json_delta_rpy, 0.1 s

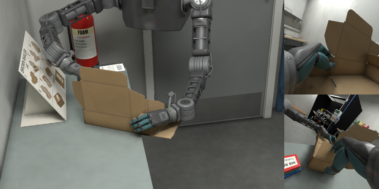R 628 -106 928, 10 33 -94, 28 90 35, 66, tips 16 6 124, 21 87 125, 4 87 125, -13 88 122. L 739 123 868, 25 -89 -39, -86 -2 -52, 0, tips 18 -43 123, 22 -57 126, 4 -49 125, -13 -47 122. Base. Camera 2157 675 1897, -81 -29 -51, -31 95 -5

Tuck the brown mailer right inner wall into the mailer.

{"right": {"position": {"x": -0.7, "y": 2.4, "z": -1.0}, "rotation": {"roll": 0.7, "pitch": -0.1, "yaw": 0.2}, "grip": 0.70}}
